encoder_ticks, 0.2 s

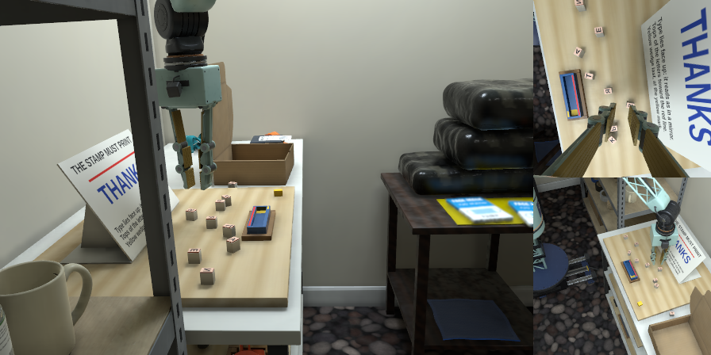R joints 48 57 71 0 51 -122, 677 -719 121, 0 0 -100, 96 -27 0, 30. Torso joints 198. Base. Camera 425 249 400, 10 -96 -28, -100 -9 -5
2594,2701,2858,2046,2634,655,30,198,0,0,2048

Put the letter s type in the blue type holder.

2594,2699,2861,2048,2630,653,30,198,20,0,2048
